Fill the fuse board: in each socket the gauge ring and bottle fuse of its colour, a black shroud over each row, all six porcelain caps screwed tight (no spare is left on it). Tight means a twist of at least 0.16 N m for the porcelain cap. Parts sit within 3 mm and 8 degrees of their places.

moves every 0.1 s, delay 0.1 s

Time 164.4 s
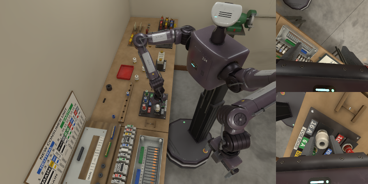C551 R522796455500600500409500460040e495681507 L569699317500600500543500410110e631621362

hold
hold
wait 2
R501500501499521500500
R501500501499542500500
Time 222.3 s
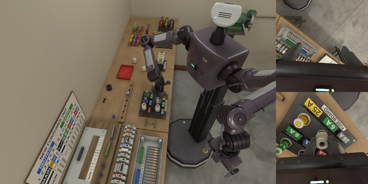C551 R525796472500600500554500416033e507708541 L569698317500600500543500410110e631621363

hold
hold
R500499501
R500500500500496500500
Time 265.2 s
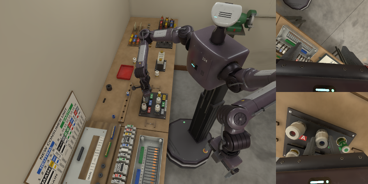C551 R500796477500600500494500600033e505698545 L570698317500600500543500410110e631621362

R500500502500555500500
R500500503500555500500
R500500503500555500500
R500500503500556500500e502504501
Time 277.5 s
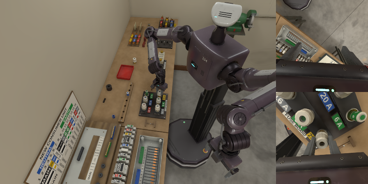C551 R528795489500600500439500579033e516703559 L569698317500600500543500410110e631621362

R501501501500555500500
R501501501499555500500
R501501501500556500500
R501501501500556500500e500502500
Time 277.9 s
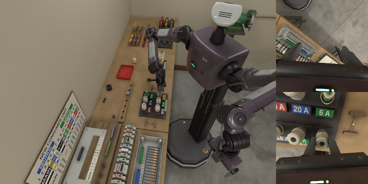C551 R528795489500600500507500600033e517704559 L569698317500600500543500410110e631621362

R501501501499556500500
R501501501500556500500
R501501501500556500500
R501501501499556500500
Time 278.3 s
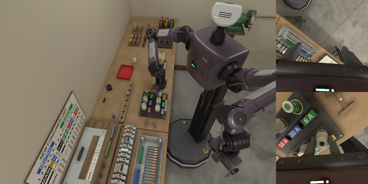C551 R528795489500600500579500561033e518705560 L569698317500600500543500410110e631621362

R501501501500555500500
R501501501500555500500
R501501501500556500500e501502500
R501501501500556500500
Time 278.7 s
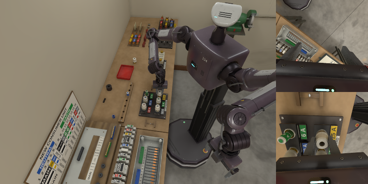C551 R528795489500600500598500483033e520707560 L569698317500600500543500410110e631621362

R501501501500556500500
R501501501500555500500
R501501501500551500500
R501501501500543500510
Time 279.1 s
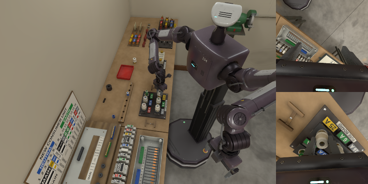C551 R528795489500600500546500411033e521708561 L569698317500600500543500410110e631621362

R501501501500526500508
hold
hold
hold
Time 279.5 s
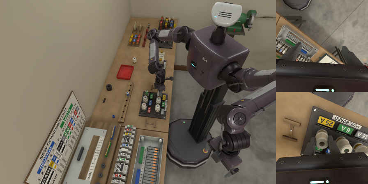C551 R528795489500600500525500403040e521709561 L569698317500600500543500410110e631621362

hold
R501499501500497500500
R501499501500480500500
R501499501500462500500e495495500
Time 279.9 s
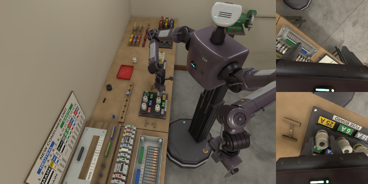C551 R528795489500600500531500405041e521709561 L569698317500600500543500410110e631621362

R500500501500451500500
R500500501500447500500
R501500501500445500500
R501499501499445500500
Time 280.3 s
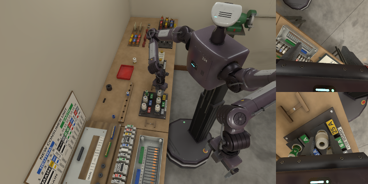C551 R528796489500600500587500451041e520707560 L569698317500600500543500410110e631621362

R501499501499445500500
R501499501500445501500
R500500501500445501500
R500500500500445500500e494496497
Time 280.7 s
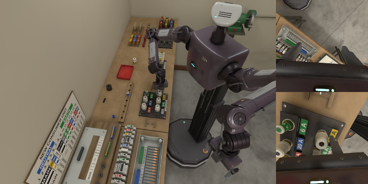C551 R528795489500600500595500532041e519706560 L569698317500600500543500410110e631621362

R501500501500445500500
R501499501500445500500
R501499501500445500500
R501500501500445501500
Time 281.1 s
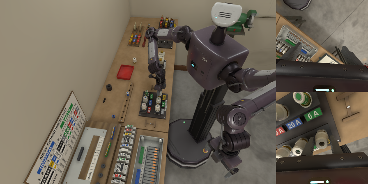C551 R528795489500600500539500592041e518704560 L569698317500600500543500410110e631621362

R501500501500445501500
R501499501500445500500
R500499500500445500500
R500500501500445500500e495495497
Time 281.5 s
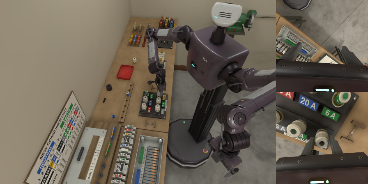C551 R528795489500600500458500591041e517704559 L569698317500600500543500410110e631621362

R501500501500445500500
R501499501500446500500
R501499501500448500500
R501500501500454500500
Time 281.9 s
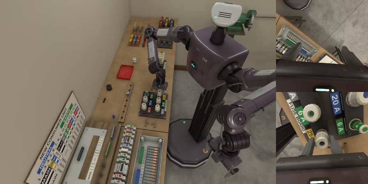C551 R528795489500600500402500522041e515702558 L569698317500600500543500410110e631621362

R501500501500473500500
R500500501500491500500
hold
R501499501500500500460
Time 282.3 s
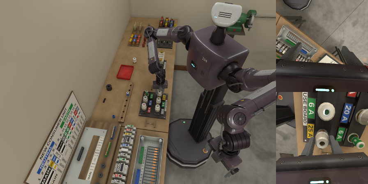C551 R528795489500600500400500497041e515701558 L569698317500600500543500410110e631621362

hold
hold
hold
hold
hold
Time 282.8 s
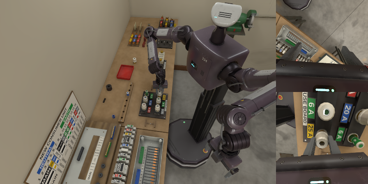C551 R528795489500600500400500497033e515701558 L569698317500600500543500410110e631621362

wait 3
R501500500499520500500
R501500500499541500500
R501500500499550500500
R501500500499553500500
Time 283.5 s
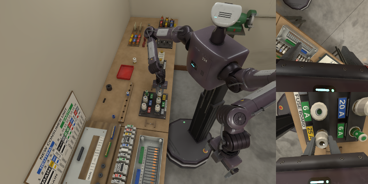C551 R528795489500600500404500527033e516702558 L569698317500600500543500410110e631621362

R501500501499555500500e502500500
R501500501499555500500
R501500501499555500500
R501500501500555500500
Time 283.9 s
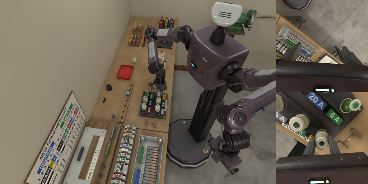C551 R528795489500600500464500593033e517703559 L569698317500600500543500410110e631621362

R501500501500555500500
R501500501499555500500
R501500501500555500500
R501500501500555501500e500501500
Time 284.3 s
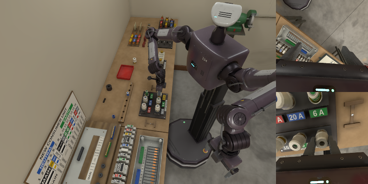C551 R528795489500600500535500594033e518705560 L569698317500600500543500410110e631621362

R501500501500555501500
R501500501500555500500
R501500502500555500500
R501500502500555500500
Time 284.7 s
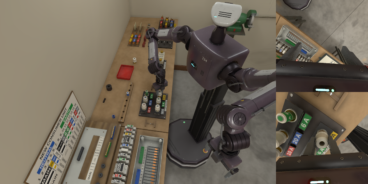C551 R528795489500600500593500537033e519705560 L569698317500600500543500410110e631621362

R501500502500555500500
R501500502500555500500
R501500502500555500500
R501500502500555500500e500502499
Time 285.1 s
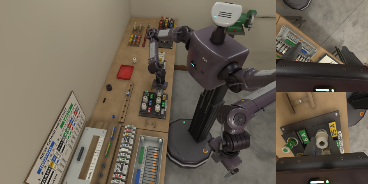C551 R528795489500600500584500446033e521707561 L569698317500600500543500410110e631621362

R501500501500552500500
R502500501500545500510
R502500501500527500508
R502500501500509500500
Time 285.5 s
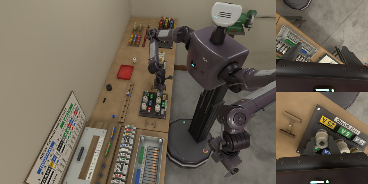C551 R528795489500600500533500406033e521708561 L569698317500600500543500410110e631621362

hold
R501499501500497500500
R500499501500480500500
R499500501500462500500
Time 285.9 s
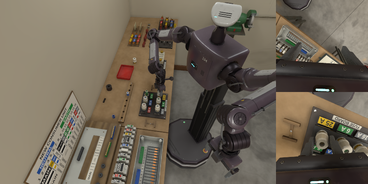C551 R529795489500600500531500405041e521708561 L570698317500600500543500410110e631621362

R500500501500451500500
R501500501500446500500
R501500501500445500500e495495498
R501499501500445500500
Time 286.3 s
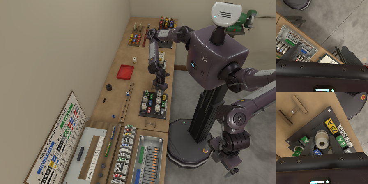C551 R528796489500600500582500443041e520708560 L569698317500600500543500410110e631621362

R500499500500445501500
R501500500500445500500
R501500501500445500500
R501500501500445500500
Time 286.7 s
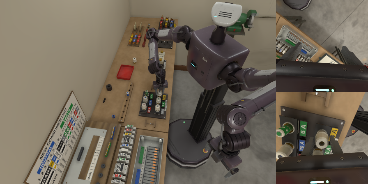C551 R528795489500600500598500522041e519706560 L569698317500600500543500410110e631621362

R500499501500445500500
R500499501500445500500
R501500501500445500500
R501500501499445500500e496494499
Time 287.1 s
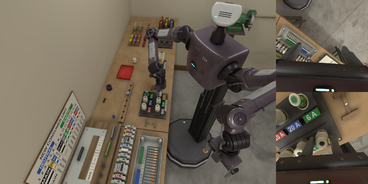C551 R528795489500600500549500587041e518705559 L569698317500600500543500410110e631621362

R501500501499445500500
R500499501500445500500
R501499501500445500500
R501500501500446500500
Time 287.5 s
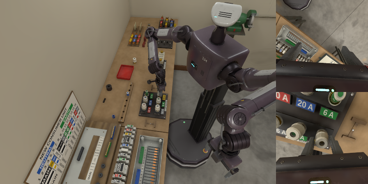C551 R528795489500600500458500591041e517703559 L569698317500600500543500410110e631621362

R501500501500445501500
R500500500500445500500
R501500501500449500500
R501499501500455500500e496495499
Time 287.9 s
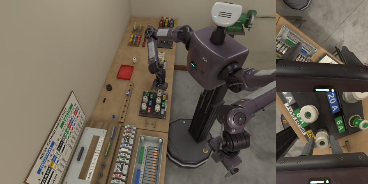C551 R528796489500600500405500531041e516702558 L569698317500600500543500410110e631621362

R501499501500472500500
hold
hold
R500500501499500500460
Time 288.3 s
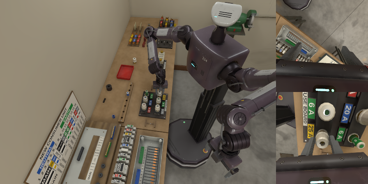C551 R528795489500600500400500497041e515701558 L569698317500600500543500410110e631621362

hold
hold
hold
hold
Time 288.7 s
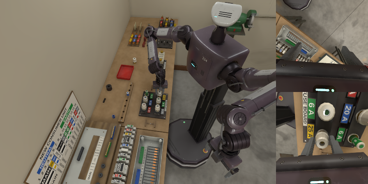C551 R528796489500600500400500497041e515701558 L569698317500600500543500410110e631621362

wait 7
R502500502
hold
hold
R502500502500520500500
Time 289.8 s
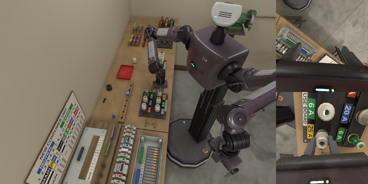C551 R528796489500600499400500497033e515701559 L569698317500600500543500410110e631621362

R502500502500541500500
R502500502500550500500
R502500502500553500500
R502500502500555500500
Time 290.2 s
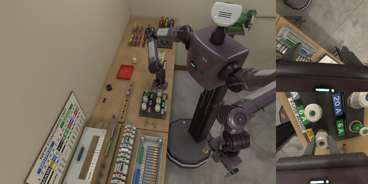C551 R528796489500600500416500554033e517702559 L569698317500600500543500410110e631621362

R502500502500556499500
R502500502500556499500e499501499
R502500502500556500500
R502500501500556499500
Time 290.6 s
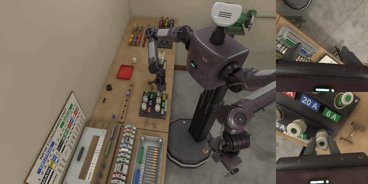C551 R528796489499600500483500599033e517703559 L569699317500600500543500410110e631621362

R502500501500555499500
R502500502499555500500
R502499502499555500500
R502499502499555500500
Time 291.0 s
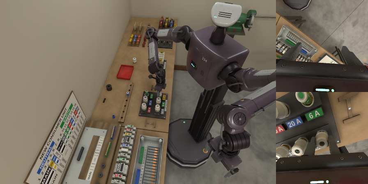C551 R528796489500600500554500584033e518705559 L569698317500600500543500410110e631621362

R502499501499555500500
R502499501499555500500
R502499501499555500500e501500500
R502499501499555500500
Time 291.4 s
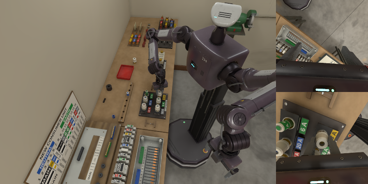C551 R528796489500600500599500516033e519707560 L569698317500600500543500410110e631621362

R502499501499555500500
R502499502499555500500
R502499502499555500500
R502499502500552500500
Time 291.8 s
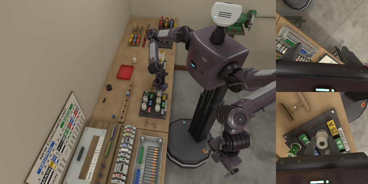C551 R528796489500600500578500438033e520707560 L569699317500600500543500410110e631621362

R502499502500545500510
R502499502500527501509
R502499502500509501500
hold
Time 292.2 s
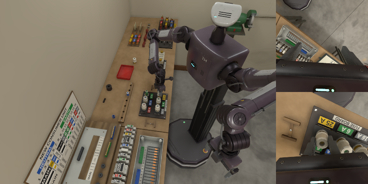C551 R528796489500600500525500403033e522709561 L569698317500600500543500410110e631621362

R501499501
hold
R499500500500497500500
R500500501500480500500
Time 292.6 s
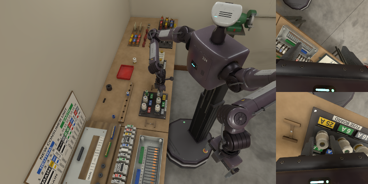C551 R529796489500600500525500403042e522709561 L570698317500600500543500409110e631621362

R500500501500462500500e495496499
R501499501500451500500
R501499501500447500500
R501500501500446500500
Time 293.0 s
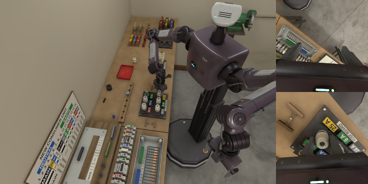C551 R529796489500600500575500434042e520707560 L569698317500600500543500410110e631621362

R500500501500445500500
R501500501500445500500
R501500501500445500500
R501499501500445500500
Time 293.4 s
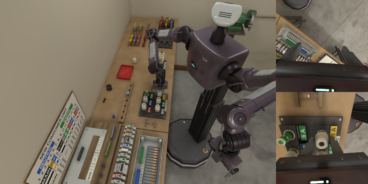C551 R529796489500600500600500501042e520706560 L569698317500600500543500410110e631621362

R501499501500445500500e495495498
R501500501500445500500
R500500500500445500500
R500500500500445500500
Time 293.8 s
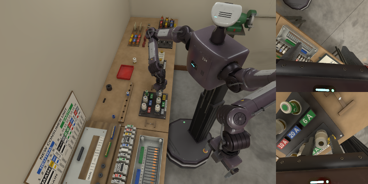C551 R529796489500600500566500575042e518705560 L569698317500600500543500410110e631621362

R501500501500445500500
R501499501499445500500
R501499501499445500500
R501500501500445501500e495495498
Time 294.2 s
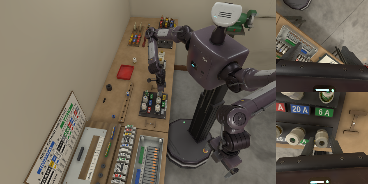C551 R529796489500600500478500598042e517704559 L569698317500600500543500410110e631621362

R500500501500445501500
R500499501500445500500
R501499501500446500500
R501500501500448500500
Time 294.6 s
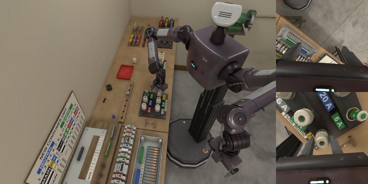C551 R528796489500600500418500558042e516702559 L569698317500600500543500410110e631621362

R501500501500455500500
R501500501500473500500
R501500501500490500500
hold
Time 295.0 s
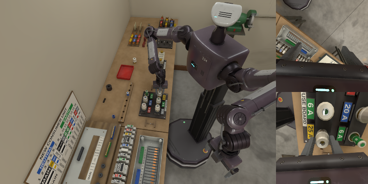C551 R529796489500600500400500499042e515701558 L569698317500600500543500410110e631621362

R501499501500500500460
R501499501500501500460
R501500500500501500460
hold
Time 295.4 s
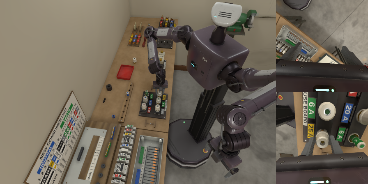C551 R529796489500600500400500497042e515701558 L569698317500600500543500410110e631621362

R502500501500500500466
hold
R502500501500503499500
R502500501500520500500
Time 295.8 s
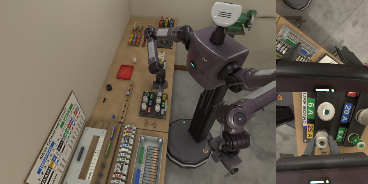C551 R528796489500600500400500498033e515702558 L569698317500600500543500410110e631621362

R502500501499538500500
R502500501499548500500
R502500501500554500500e499501500
R502500501499555500500
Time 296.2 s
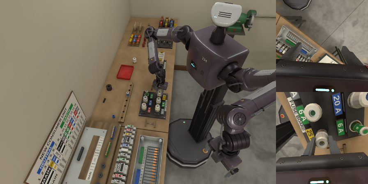C551 R528796489500600500411499545033e516702559 L569698317500600500543500410110e631621362

R501500501499555500500
R501500501499555500500
R501500501499555500500
R501500501499555500500
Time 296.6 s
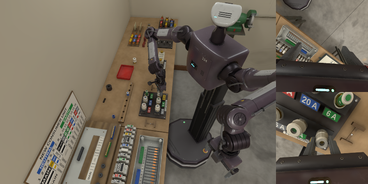C551 R528796489500600500484500599033e517704559 L569698317500600500543500410110e631621362

R501500501499555500500
R501500502499555500500
R501500502499555500500
R501500502499556500500e501499501
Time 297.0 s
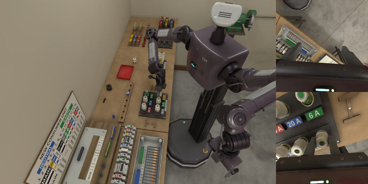C551 R528796489500600500562500578033e519706560 L569699317500600500543500410110e631621362

R501500502499555500500
R501500502499555500500
R502500502500556500500
R502500502500555500500
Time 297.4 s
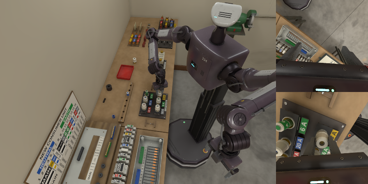C551 R528796489500600500600500506033e519706560 L569699317500600500543500410110e631621362

R502500502500555500500
R502500502500555500500
R502500502500554500500
R502500502500552500500
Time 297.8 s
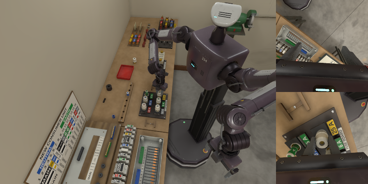C551 R528796489500600500578500438033e521708560 L569698317500600500543500410110e631621362

R502500502500546500500e500501500
R502500502500529500500
hold
hold
